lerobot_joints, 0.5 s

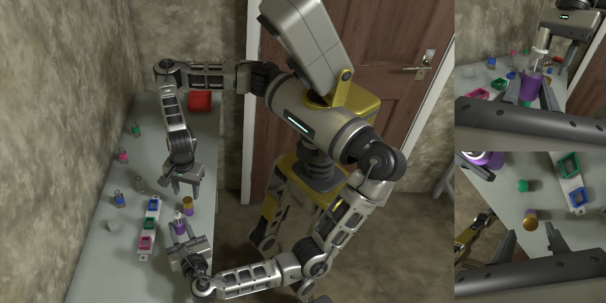R joints 90 44 -96 114 -92 84 34, 394 -148 105, 1 1 -100, 60 -80 -1, 52. L joints 37 4 -27 58 -72 82 -89, 470 -65 99, -22 -98 0, -98 22 1, 30. Torso joints 468. Base. Camera 688 492 969, -41 -58 -71, -82 58 -1
{"right_j1.pos": 90.2, "right_j2.pos": 43.9, "right_j3.pos": -95.8, "right_j4.pos": 114.4, "right_j5.pos": -92.3, "right_j6.pos": 84.1, "right_j7.pos": 34.0, "right_grip.pos": 47, "left_j1.pos": 37.0, "left_j2.pos": 3.7, "left_j3.pos": -26.7, "left_j4.pos": 58.1, "left_j5.pos": -71.8, "left_j6.pos": 82.4, "left_j7.pos": -88.8, "left_grip.pos": 28, "t1.pos": 467.7, "forward.pos": 0.0, "left.pos": 0.0, "turn_left.pos": 0.0}

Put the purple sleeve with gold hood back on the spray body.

{"right_j1.pos": 87.7, "right_j2.pos": 43.2, "right_j3.pos": -97.3, "right_j4.pos": 113.4, "right_j5.pos": -95.1, "right_j6.pos": 82.5, "right_j7.pos": 34.1, "right_grip.pos": 47, "left_j1.pos": 37.0, "left_j2.pos": 3.7, "left_j3.pos": -26.7, "left_j4.pos": 58.0, "left_j5.pos": -71.7, "left_j6.pos": 82.4, "left_j7.pos": -88.8, "left_grip.pos": 0, "t1.pos": 467.7, "forward.pos": -0.1, "left.pos": -0.1, "turn_left.pos": 0.0}
